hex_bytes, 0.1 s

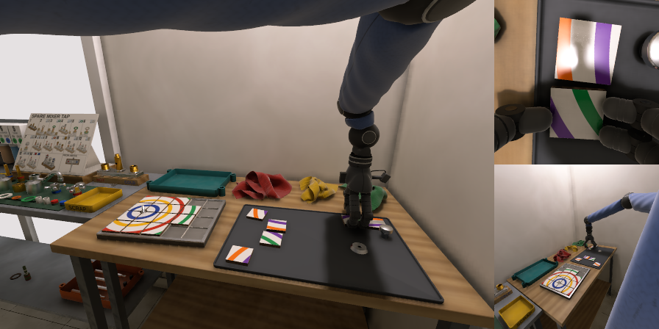R 320 377 630, 0 100 0, -18 0 -98, 46, tips 0 -35 159, 15 34 160, -15 34 160. Base. Camera 390, 0 29 96, 100 1 0

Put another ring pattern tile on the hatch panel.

7FC7FA7B7800800800CBC8008008008007F47F38007F47F3800800800
